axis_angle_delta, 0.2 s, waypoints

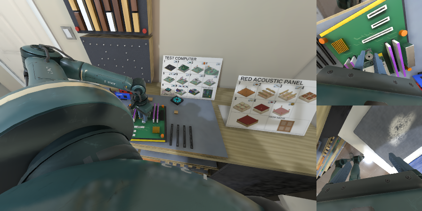R 362 -380 216, 0 0 -100, 0 -100 0, 110. L 288 391 78, 0 0 -100, -11 99 0, 25. Base. Head 46 44. Camera 86 59 547, 50 51 -70, 72 -69 0

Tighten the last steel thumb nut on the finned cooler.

right position: 0.0 0.0 0.0
left position: 0.0 0.0 0.0; rotation: 0.00 0.00 1.00 28.0
base: 0.0 0.0 0.0
head: -0.1 0.0
